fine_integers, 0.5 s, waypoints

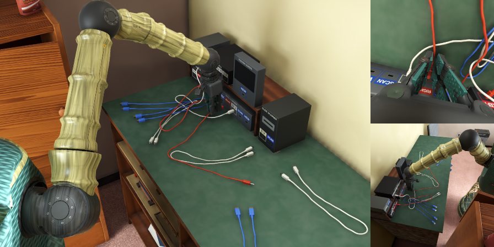R 774 -549 865, 8 -11 -99, 81 59 1, 10. Base. Camera -583 -614 1862, 78 11 -62, 11 -99 -3
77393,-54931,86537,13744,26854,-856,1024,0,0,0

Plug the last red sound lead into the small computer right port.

77920,-55731,86534,13753,26853,-856,41,3,0,1
